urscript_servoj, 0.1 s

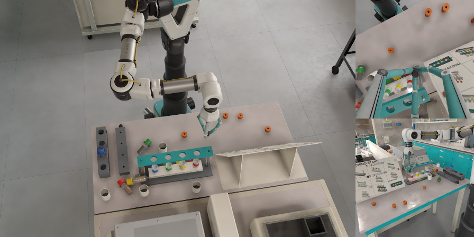R joints 73 36 -79 108 77 -94 51, 556 -103 170, 1 1 -100, 94 33 1, 15, tips 0 -12 198, 12 8 199, -13 8 199. Torso joints 491. Base. Camera 1296 -630 1624, -50 25 -83, 44 90 1
servoj([1.2762, 0.6265, -1.3830, 1.8829, 1.3374, -1.6446, 0.8861])
rq_move(233)
set_thumb([0.000, -0.012, 0.198])
set_index([0.012, 0.008, 0.199])
set_middle([-0.013, 0.008, 0.199])
set_torso([0.491])
set_base([0.000, 0.000, 0.0000])

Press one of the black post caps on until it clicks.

servoj([1.3698, 0.5989, -1.3701, 1.7030, 1.4202, -1.6612, 0.4627])
rq_move(254)
set_thumb([0.000, 0.006, 0.192])
set_index([-0.013, -0.005, 0.188])
set_middle([0.012, -0.008, 0.188])
